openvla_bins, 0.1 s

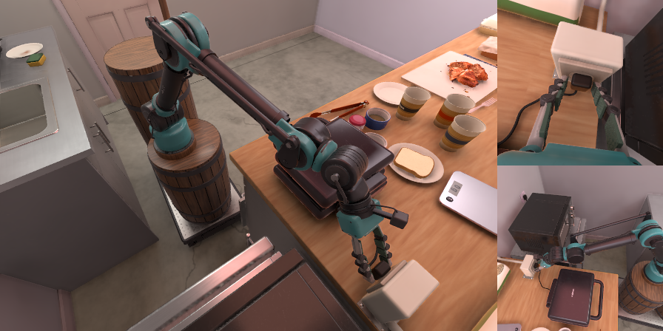R 294 231 530, 39 89 24, -83 45 -33, 49. Camera 647, -3 -62 -78

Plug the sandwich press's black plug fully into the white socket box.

125 122 126 127 128 128 137
